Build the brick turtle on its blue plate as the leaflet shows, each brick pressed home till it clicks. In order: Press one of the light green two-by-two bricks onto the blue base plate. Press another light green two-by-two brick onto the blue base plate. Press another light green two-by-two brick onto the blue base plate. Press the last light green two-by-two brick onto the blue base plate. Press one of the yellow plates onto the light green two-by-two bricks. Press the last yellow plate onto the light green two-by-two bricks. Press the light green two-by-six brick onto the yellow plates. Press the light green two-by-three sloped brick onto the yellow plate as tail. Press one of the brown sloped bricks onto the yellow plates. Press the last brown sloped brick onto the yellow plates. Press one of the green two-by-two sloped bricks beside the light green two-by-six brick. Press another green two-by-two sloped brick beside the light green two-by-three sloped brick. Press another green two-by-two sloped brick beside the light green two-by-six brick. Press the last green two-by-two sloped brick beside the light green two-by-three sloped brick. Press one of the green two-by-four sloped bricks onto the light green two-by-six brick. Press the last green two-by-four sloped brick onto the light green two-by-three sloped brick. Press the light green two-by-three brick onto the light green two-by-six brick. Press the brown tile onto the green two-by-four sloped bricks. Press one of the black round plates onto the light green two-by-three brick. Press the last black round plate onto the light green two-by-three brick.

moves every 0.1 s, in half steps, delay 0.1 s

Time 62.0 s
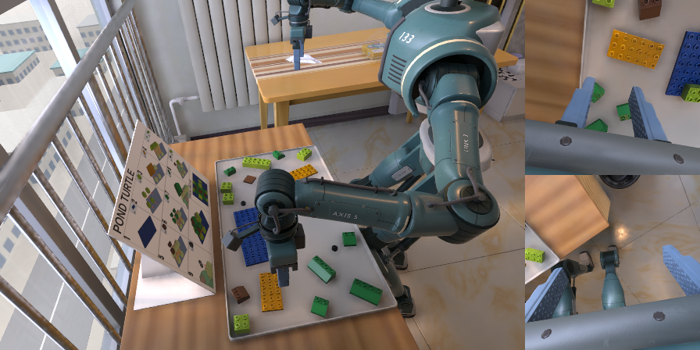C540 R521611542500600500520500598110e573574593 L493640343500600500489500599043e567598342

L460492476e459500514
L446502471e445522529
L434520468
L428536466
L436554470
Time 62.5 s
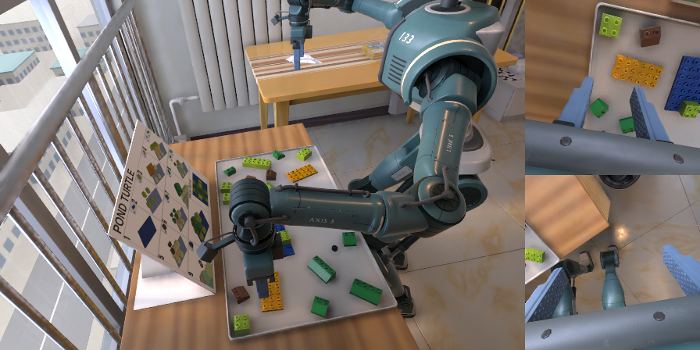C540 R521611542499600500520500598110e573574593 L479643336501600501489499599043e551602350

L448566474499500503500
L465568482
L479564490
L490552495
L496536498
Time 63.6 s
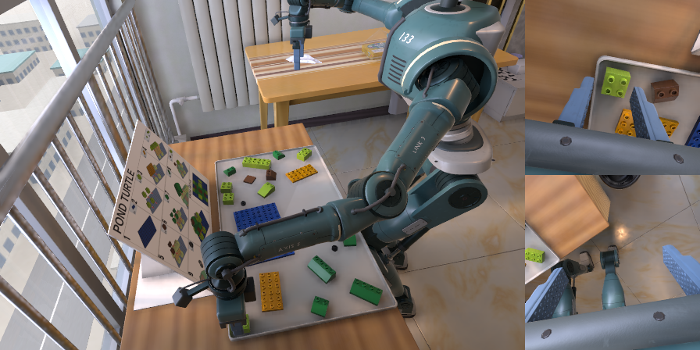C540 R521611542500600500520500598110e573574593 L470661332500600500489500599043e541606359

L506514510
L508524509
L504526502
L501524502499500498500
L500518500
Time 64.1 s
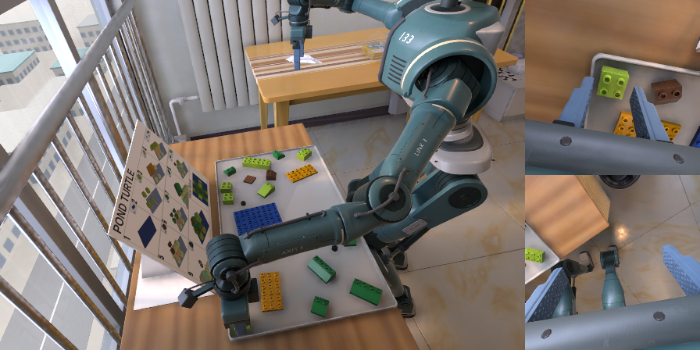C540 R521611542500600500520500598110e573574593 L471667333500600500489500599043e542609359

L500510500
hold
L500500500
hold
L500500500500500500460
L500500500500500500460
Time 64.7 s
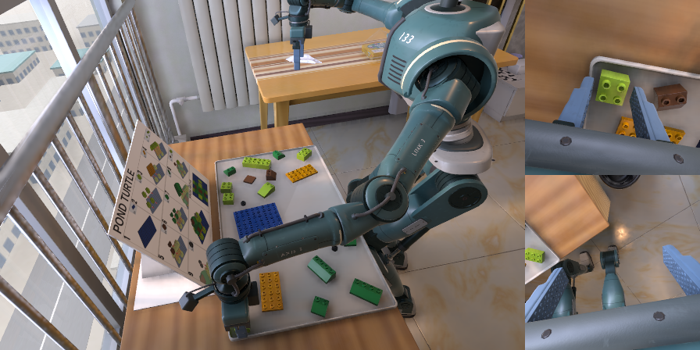C540 R521611542500600500520500598110e573574593 L471668333500600500489500599043e542609360

L500500500500500500460
L500500500500500500466
L500498500
L501484502
L500468504
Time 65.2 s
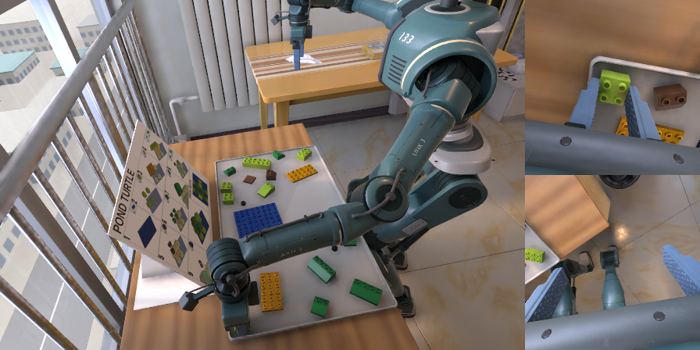C540 R521611542500600500520500598110e573574593 L471667333500600500489500599030e542609359

L499456524500498500500
L502454551500496500500
L504462576500494500500
L503474593503494501500
L502486603503494501500
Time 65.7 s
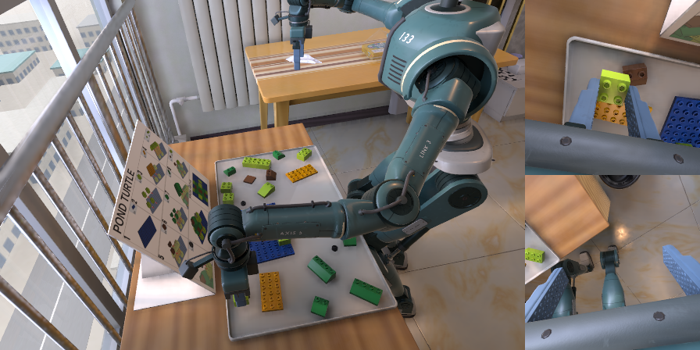C540 R521611542500600500520500598110e573574593 L472656348499600499485500599030e546610357

L502494606502494499500
L503504605502494499500
L503510600500494500500e493520519
L501518587500494500500
L501522571503494501500
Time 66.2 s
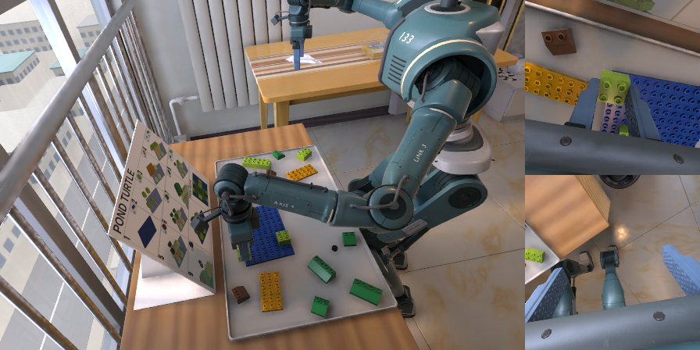C540 R521611542499600500520500598110e573574593 L472657375499600499480501598030e545616361

L500526548503494501500
L500526526
L500518512
L501508502
hold
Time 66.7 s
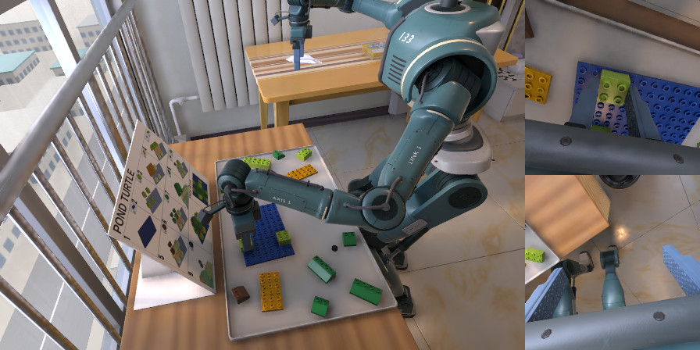C540 R521611542500600500520500598110e573574593 L472663382499600500477500597030e545620364

hold
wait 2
L504502502
L505506504
L505510504
L503512501
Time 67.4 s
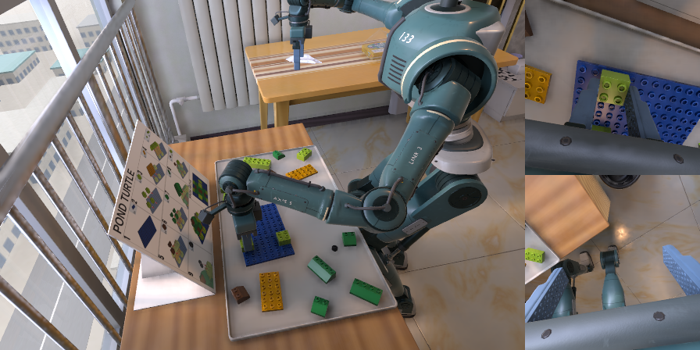C540 R521611542500600500520500598110e573574593 L473664382499600500477500597030e545620364

L500512500
L499512498
L500518500
L500524500
L500524500
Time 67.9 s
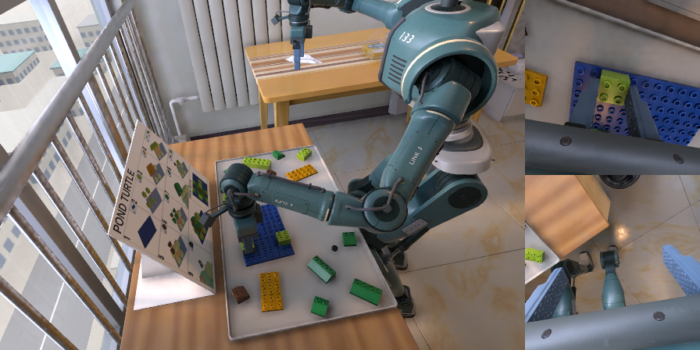C540 R521611543499600500520500598110e573574593 L473666382499600500477499597030e546621364

hold
L500512500
L500504500
L500502500
hold
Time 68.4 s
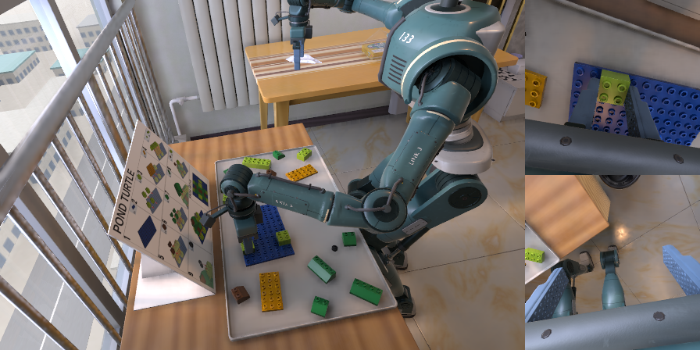C540 R521611542500600500520500598110e573574593 L473666382499600500477500597030e546621364

hold
L500502500500500500510
L500502500500500500508
hold
hold
L500490500
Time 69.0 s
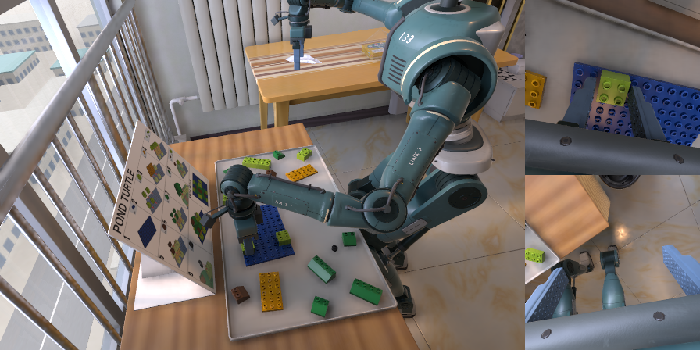C540 R521611542500600500520500598110e573574593 L473666382499600500477500597038e546621364

L498472501
L492460517500504500500
L485462543500508500500
L476472570500512500500
L469480589500512500500
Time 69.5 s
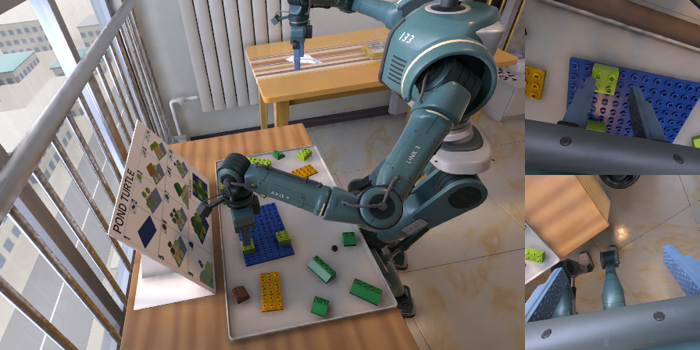C540 R521611542500600500520500598110e573574593 L470659389499600500481500598038e540620368

L465488597500512500500
L466494598500512500500
L466500598500514500500
L466506595500514500500
L468510587500512500500
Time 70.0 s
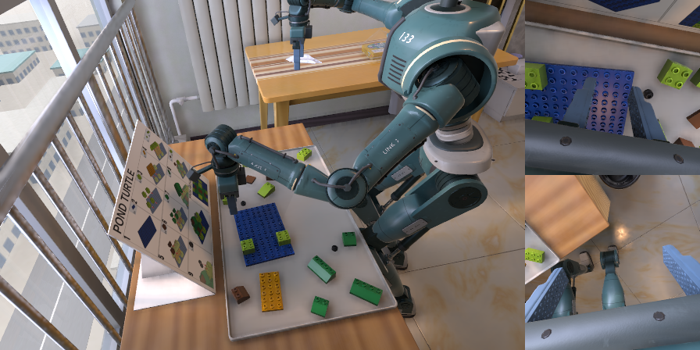C540 R521611542500600500520500598110e573574593 L460657417500600500494500600038e528619387

L474514574502512499500
L481518555500512500500
L488520534500508500500
L492516517500506500500
hold
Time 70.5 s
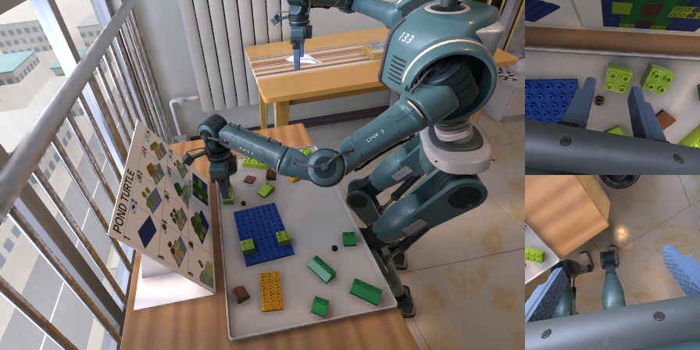C540 R521611542500600500520500598110e573574593 L456661430501600500503500600038e523617398

L500502500501500502500
hold
L500500500
L501502502
L504510502500502500500
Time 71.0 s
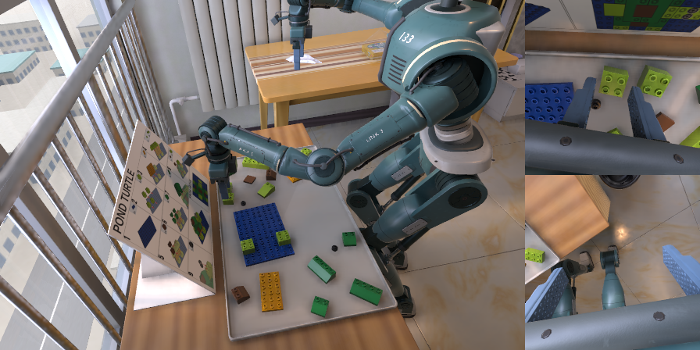C540 R521611542500600500520500598110e573574593 L456662430500600500503500600038e523618398

L507520503
L503528501
L500530500
L500524500
L501512502
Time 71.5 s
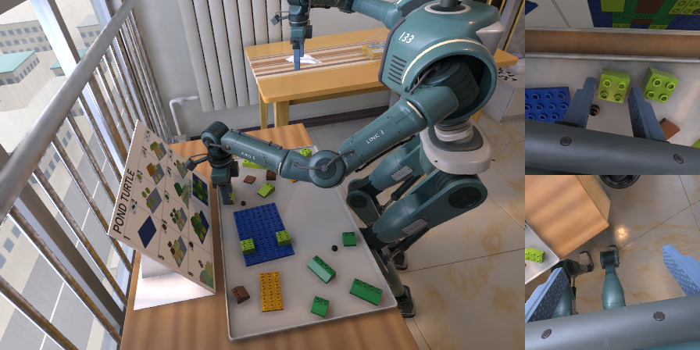C540 R521611542500600500520500598110e573574593 L456668430500600500504500600038e524620399

L500504500
hold
hold
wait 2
L500500500502500499462
hold
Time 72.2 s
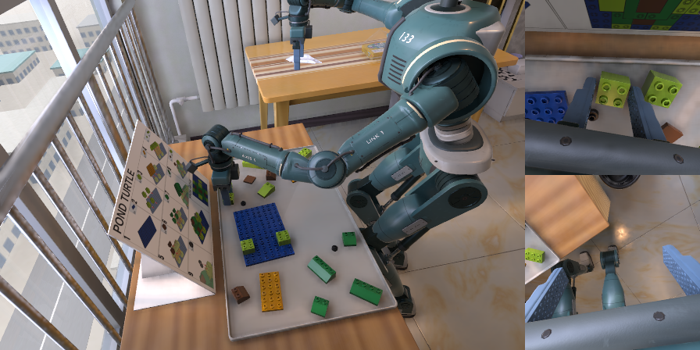C540 R521611542500600500520500598110e573574593 L456669430500600501504499600031e525620399

hold
hold
L500496500
L502480496500498500500
L506464487500496500500
L516462459500490500500
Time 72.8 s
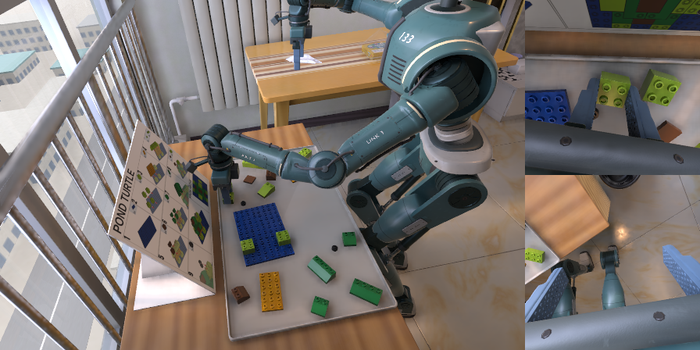C540 R521611542500600500520500598110e573574593 L457665429500600501503499600030e525620397

L527470428497484499500
L536482405499480498500
L539492399500480500500
L535504406500480500500e543504427
L528510422500482500500
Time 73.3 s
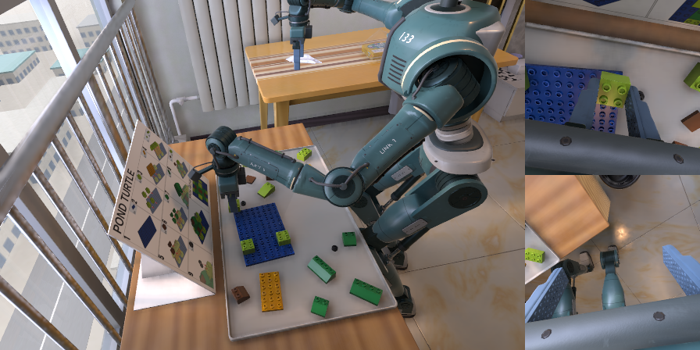C540 R521611542500600500520500598110e573574593 L466661406500600501486499599030e534622378

L520516447500486500500
L513518468499490498500
L506512487499494498500
hold
hold
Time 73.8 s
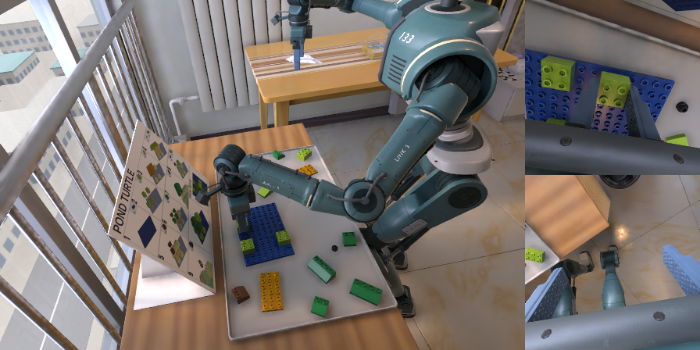C540 R521611542500600500520500598110e573574593 L469664398500600500477500597030e539622373

L500500500
L500502500
L500508500
L501514502
L501514502
L500514500
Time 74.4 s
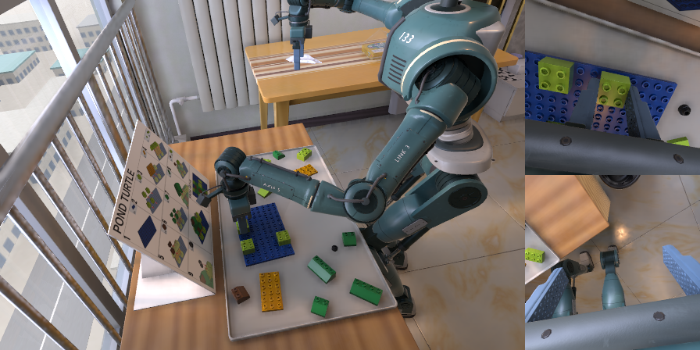C540 R521611542500600500520500598110e573574593 L469666398500600500477500597030e539623373

L499518498
L500524500
L500524500
hold
L500512500
L500504500
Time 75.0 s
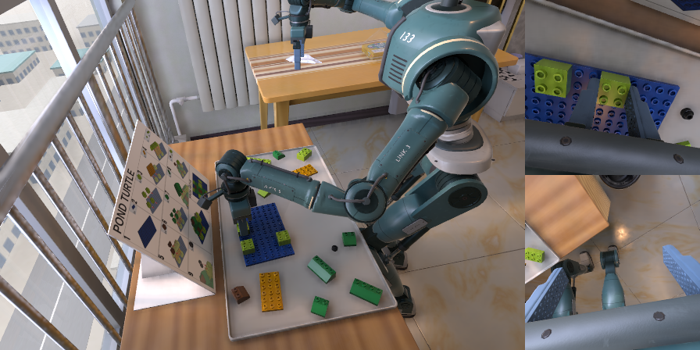C540 R521611543499600500520500598110e573574593 L469667398500600500477500597030e539624374

L500502500
hold
hold
L500502500500500500513
hold
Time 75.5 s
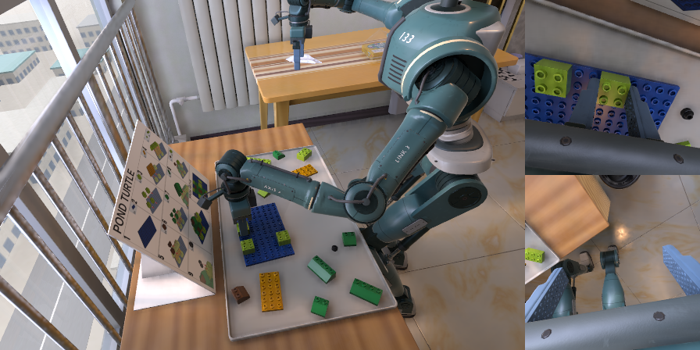C540 R521611542500600500520500598110e573574593 L469667398500600500477500597035e539624373

hold
hold
L500490500
L500472500
L494460513500502500500
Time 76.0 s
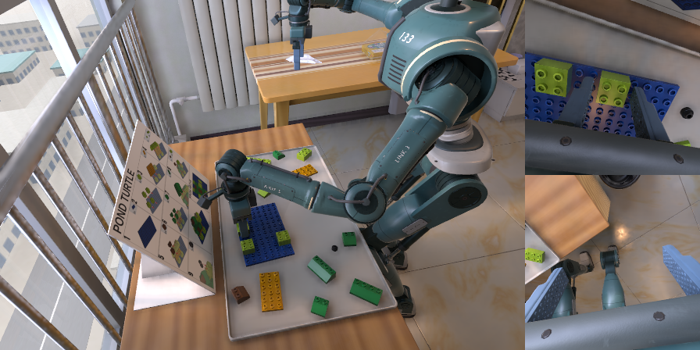C540 R521611542500600500520500598110e573574593 L469665398500600500477500597043e539623373

L486458537500510500500
L479468563500516500500
L474478581500516500500
L470486593500516500500
L469494596500516500500
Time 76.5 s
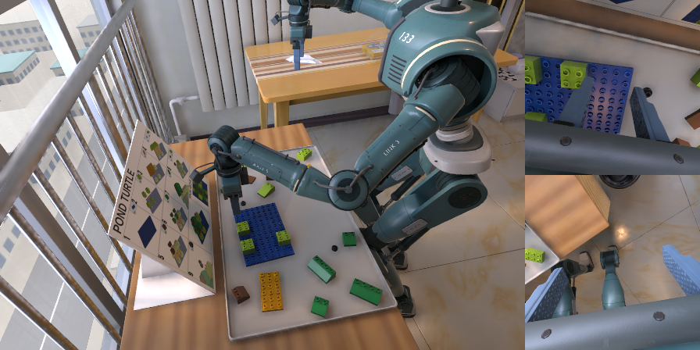C540 R521611542500600500520500598110e573574593 L463657415500600501489500599043e530620385

L469500596500518500500
L470504593500518500500
L471508585500516500500
L476514570500516500500
L481518552500514500500
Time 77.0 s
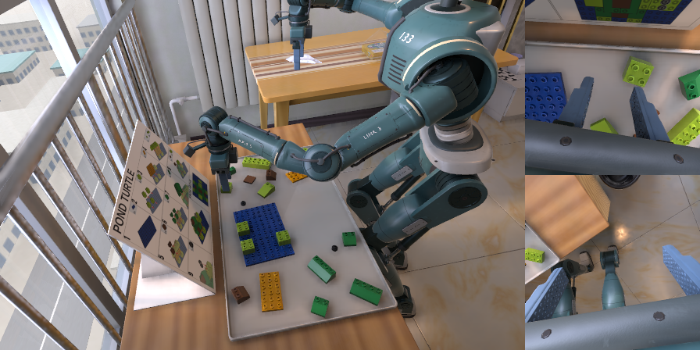C540 R521611542500600500520500598110e573574593 L455659440501600500507500600043e521616404

L488520534501512502500
L494516516501508502500
hold
hold
hold
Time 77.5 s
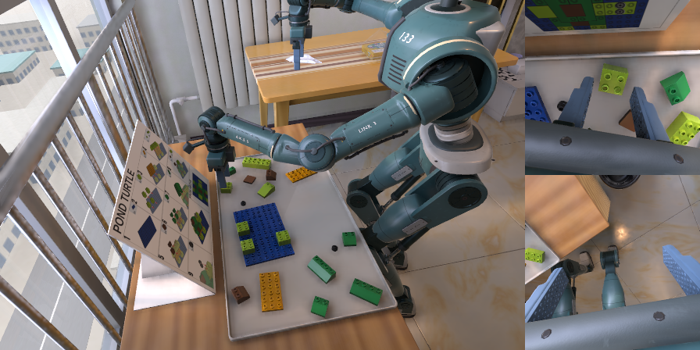C540 R521611542500600500520500598110e573574593 L454662443500600500511500599043e520615408

L500506500
L498514501
L498524501
L500530500
L500526500
L500518500
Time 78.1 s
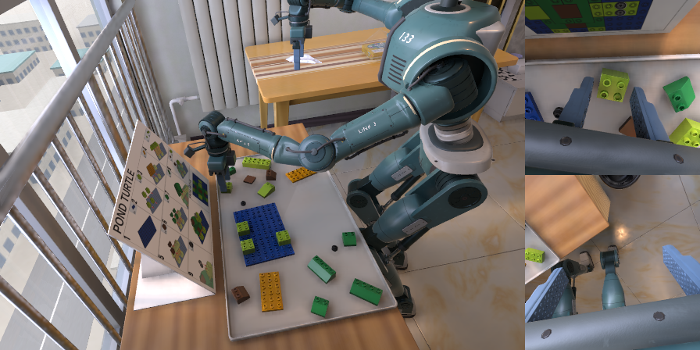C540 R521611542500600500520500598110e573574593 L453667443501600500511500599043e521616410

L500510500
hold
hold
hold
L500500500500500500460
L500500500500500500460
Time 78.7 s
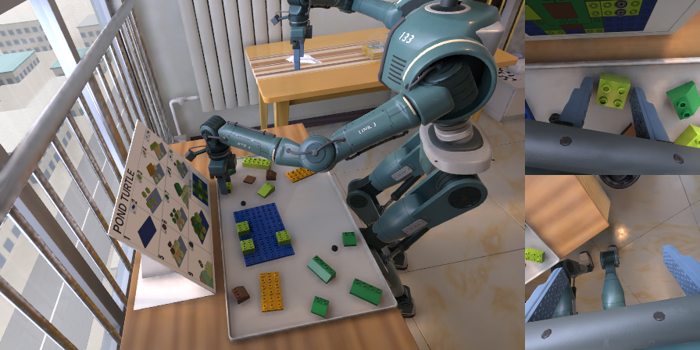C540 R521611542500600500520500598110e573574593 L453669443500600500511500599036e521617410

L500500500500500500460
hold
hold
hold
L502488499500498500500
L504470495
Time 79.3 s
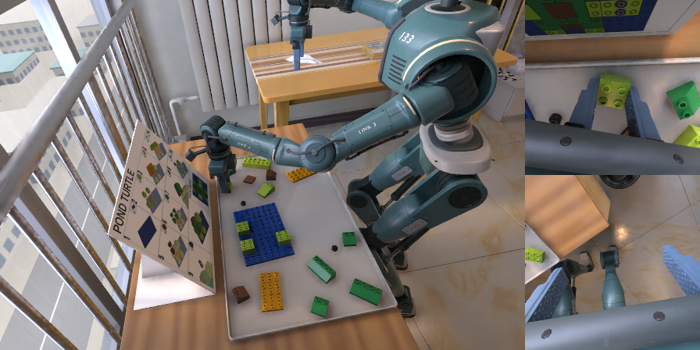C540 R521611542500600500520500598110e573574593 L454668443500600500511500599030e521617409

L517460482500494500500
L539462461500488500500
L558470439500484500500e533528415
L569478427499484498500
L575486421499486498500e548520400
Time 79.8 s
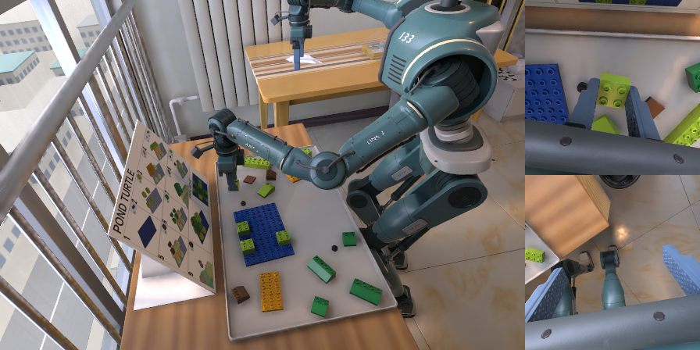C540 R521611542500600500520500598110e573574593 L465659431499600500500500600030e527622393

L577494417501486497500e552500388
L577500417501484497500e555476382
L578506421501484497500e561468387
L572512427502484499500e565476408
L562516437502484499500e562484429
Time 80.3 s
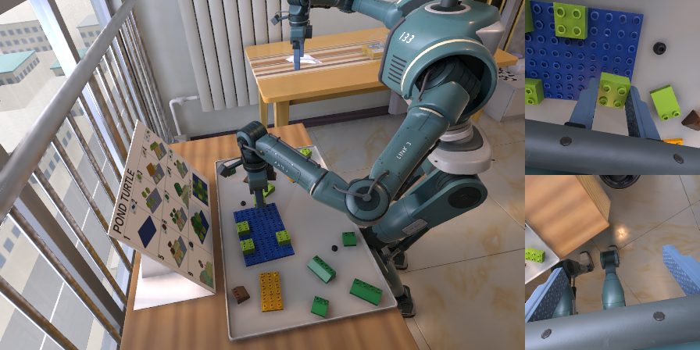C540 R521611542500600500520500598110e573574593 L485659410499600500486500599030e543618364

L545518452499486498500
L528522470499488498500
L514518484500492500500
hold
hold
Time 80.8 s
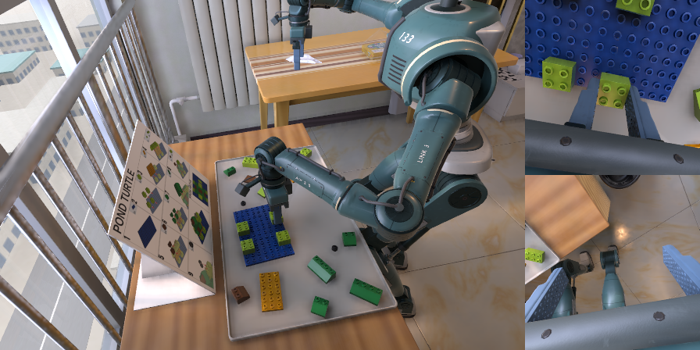C540 R521611542500600500520500598110e573574593 L492663403500600500477500597030e551616357

L500500500
hold
L501502502
L500506504
L500508504
L501510502
L500510500
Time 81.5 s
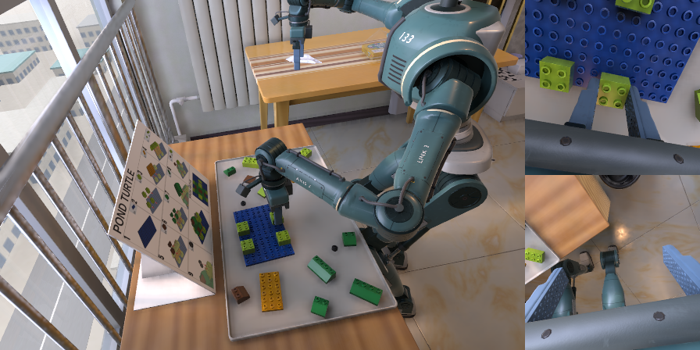C540 R521611542500600500520500598110e573574593 L492665404500600500477500597030e551617357

L497512499
L497514499
L500522500
L500524500
L500520500
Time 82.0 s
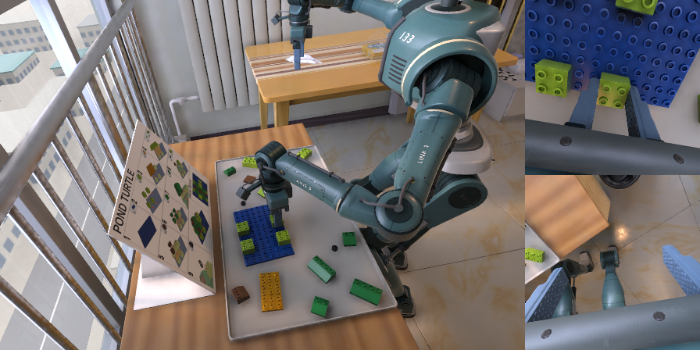C540 R521611543499600500520500598110e573574593 L491667403499600500477500597030e551618358

L502514499
L502506499
L500502500
hold
hold
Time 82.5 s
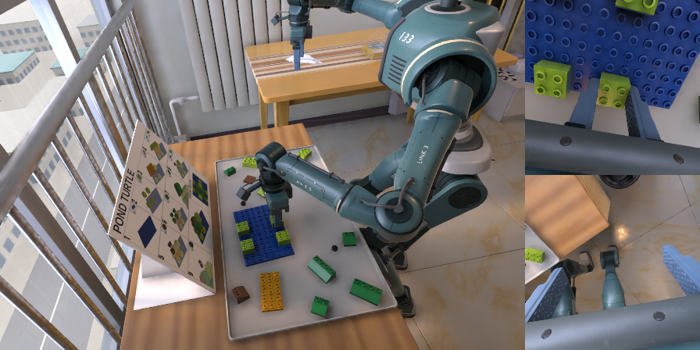C540 R521611542500600500520500598110e573574593 L491667403500600500477500597030e551618358

hold
L500502500500500500515
hold
hold
hold
L500496500
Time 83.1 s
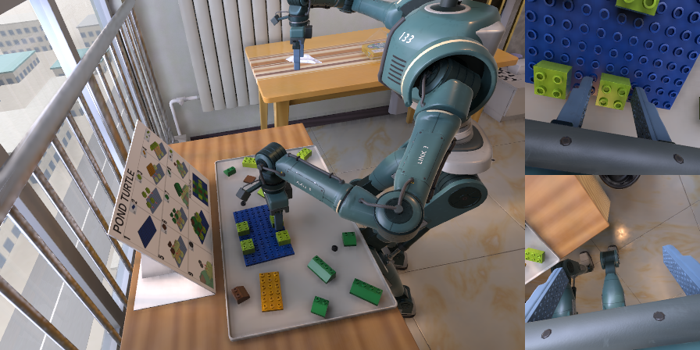C540 R521611542500600500520500598110e573574593 L491667403500600500477500597045e551618358

L500482500
L502466503
L511460524500496500500
L520462549500492500500
L530474573500490500500
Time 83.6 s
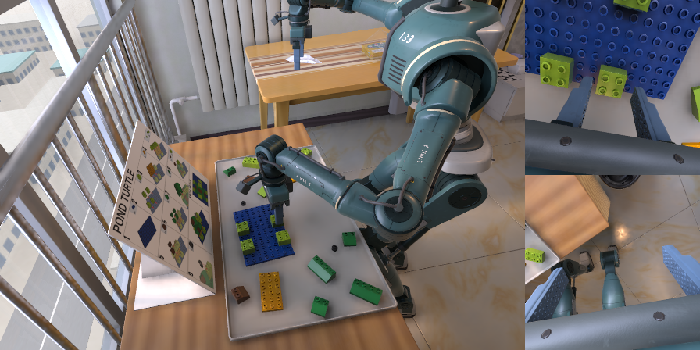C540 R521611542500600500520500598110e573574593 L493661407499600500475499597045e549618359

L536484586500490500500e469506529
L540492591501490497500e461492528
L540494591501490497500e458492534
L541500593502490499500e459502543
L541504593500490500500e458502549
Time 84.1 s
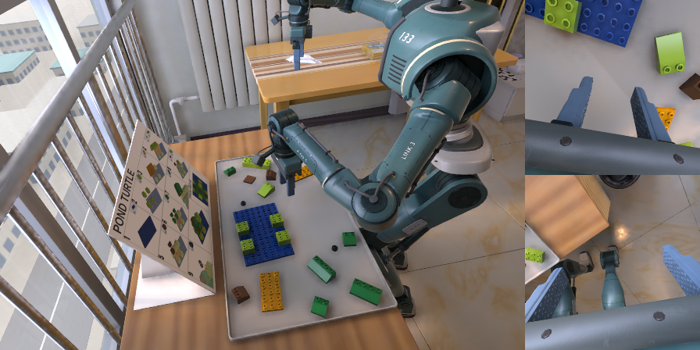C540 R521611542500600500520500598110e573574593 L504657433500600500466500594045e539618368

L538508589500490500500e459500550
L536510586502490499500e464502554
L533516574502490499500e475514554
L526520559502490499500
L518522539500490500500
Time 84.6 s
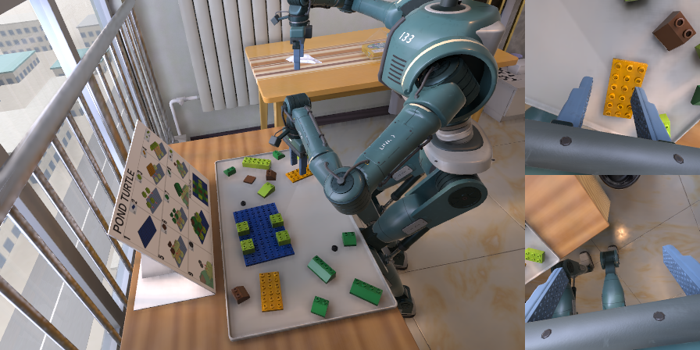C540 R521611542500600500520500598110e573574593 L513661454500600500457500590045e531621382

L510520522500494500500
L504512509
hold
L500500500
hold
L500502500500500500514
